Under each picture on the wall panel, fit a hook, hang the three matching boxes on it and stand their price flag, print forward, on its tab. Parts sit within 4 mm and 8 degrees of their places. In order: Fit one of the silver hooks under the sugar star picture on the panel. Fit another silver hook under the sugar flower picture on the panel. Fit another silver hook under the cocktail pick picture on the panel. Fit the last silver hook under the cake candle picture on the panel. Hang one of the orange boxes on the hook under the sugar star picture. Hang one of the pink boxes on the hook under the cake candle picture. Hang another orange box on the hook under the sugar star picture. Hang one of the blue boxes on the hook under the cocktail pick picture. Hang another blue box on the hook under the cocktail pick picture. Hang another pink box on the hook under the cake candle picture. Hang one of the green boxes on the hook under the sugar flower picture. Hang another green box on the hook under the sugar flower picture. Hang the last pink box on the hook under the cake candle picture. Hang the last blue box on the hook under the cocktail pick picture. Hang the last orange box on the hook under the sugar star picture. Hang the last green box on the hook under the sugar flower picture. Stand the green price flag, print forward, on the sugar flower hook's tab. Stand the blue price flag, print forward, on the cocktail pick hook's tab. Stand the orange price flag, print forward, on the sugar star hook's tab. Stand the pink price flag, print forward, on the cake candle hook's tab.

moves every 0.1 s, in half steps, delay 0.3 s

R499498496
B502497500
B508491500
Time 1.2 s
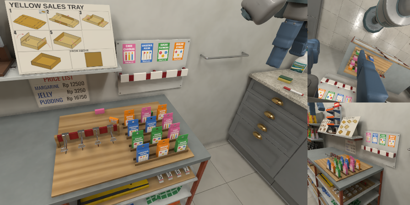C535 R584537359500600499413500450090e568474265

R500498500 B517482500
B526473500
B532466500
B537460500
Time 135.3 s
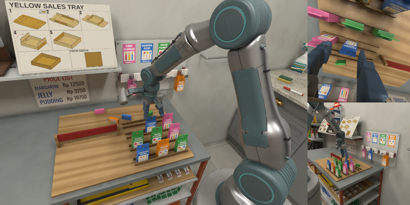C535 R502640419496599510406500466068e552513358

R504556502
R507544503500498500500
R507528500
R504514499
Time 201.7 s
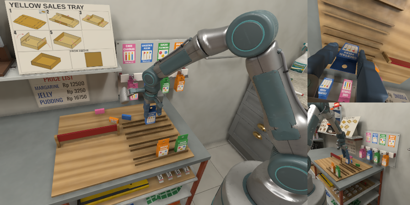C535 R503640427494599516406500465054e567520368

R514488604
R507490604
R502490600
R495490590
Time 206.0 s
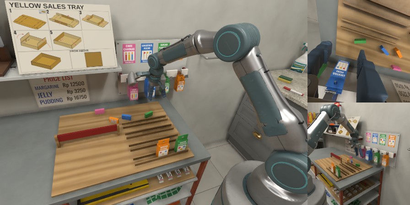C535 R507637461494598518406500465068e567529385

R517500397
R517502397
R516502398
R516500398
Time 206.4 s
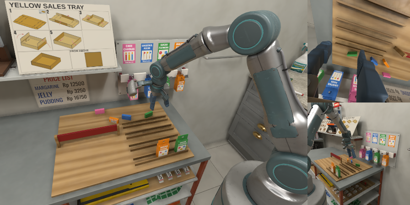C535 R510638438494598518406500465068e570519372

R517500397
R517502397
R516502398
R517502400
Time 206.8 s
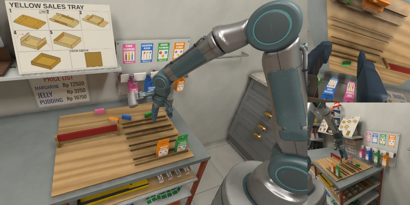C535 R513639416494598518406500465068e574512361

R516500405497500499500
R515500415
R511500437
R506500462
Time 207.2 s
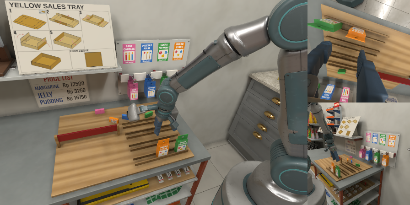C535 R516639391494598518406501465068e578508350

R503498483
hold
hold
hold
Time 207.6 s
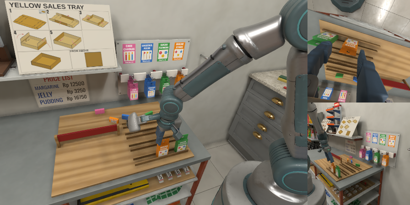C535 R517640380494598517406500465068e581506344

hold
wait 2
R503520501
R502544503498500501500
R502556506
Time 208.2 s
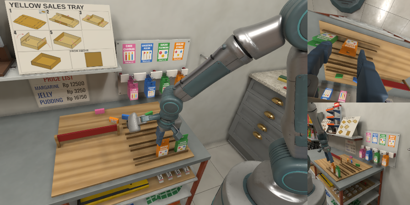C535 R518640380494598517406500465068e581506344

R502554506
R505544504
R507530503
R507516503
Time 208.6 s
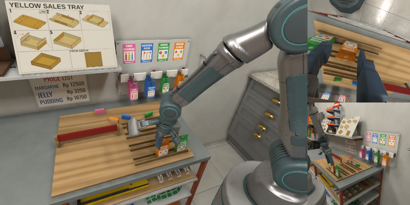C535 R517646380494599516406500465068e575509347

R506506501
hold
hold
R502498499500500500485
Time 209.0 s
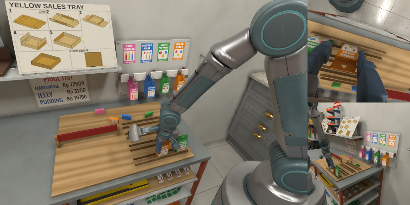C535 R518656381494599516406500465068e569512350

hold
hold
hold
R503492501
R503470501
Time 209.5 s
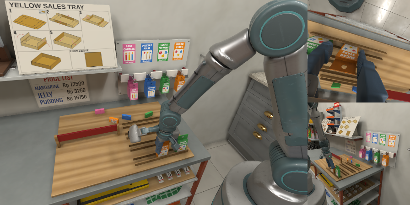C535 R518656381494599516406500465058e569512350

R503444508
R507434536
R511440567
R523462588
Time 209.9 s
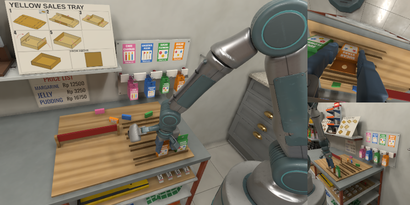C535 R518654381494599516406500466054e571511349

R535482595
R544492594
R545496593
R546498594
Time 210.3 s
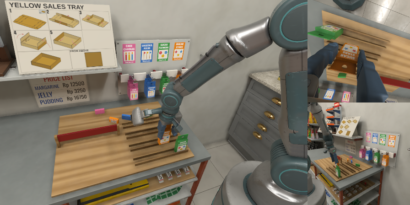C535 R521642394494599515406499465054e579508351

R543498596
R543496596
R543496596
R543496596
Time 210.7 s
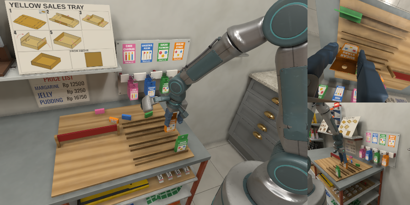C535 R530642414494599515406499465054e582509360

R543494596504500499500
R540492596
R539492594
R539492597
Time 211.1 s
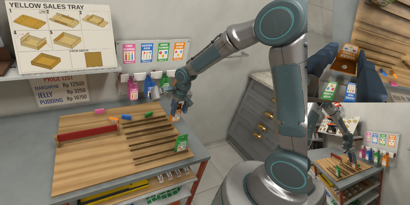C535 R538641433493599515406499465054e585512370

R537490598
R536490596
R537490595
R537490595
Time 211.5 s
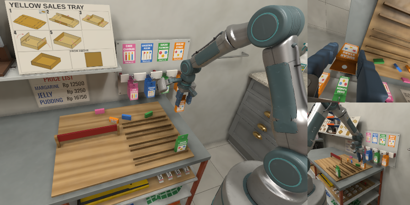C535 R547640457493599516406499465054e587517380

R535490595
R530490591
R523490581
R509492557
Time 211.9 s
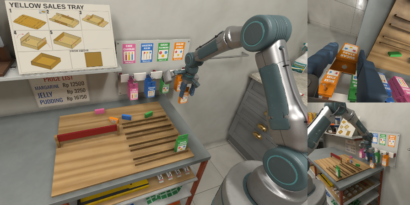C535 R555638478493599516406499465054e590524392

R498494533
R494496513
hold
hold
